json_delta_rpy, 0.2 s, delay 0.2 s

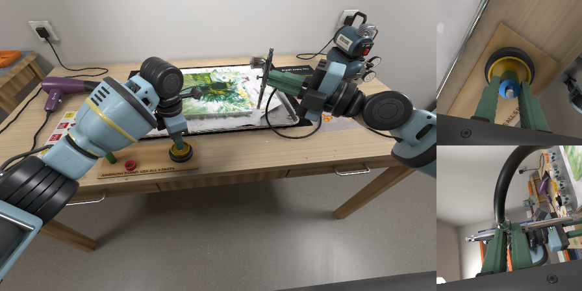R 580 -169 1026, 60 80 2, 0 2 -100, 8. L 594 78 826, 0 0 -100, -93 -37 0, 24. Base. Head -6 49. Camera 212 -8 1241, 65 -6 -76, -10 -100 0

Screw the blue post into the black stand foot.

{"right": {"grip": 0.00}, "left": {"position": {"x": 0.0, "y": 0.4, "z": -4.7}, "grip": 0.00}}
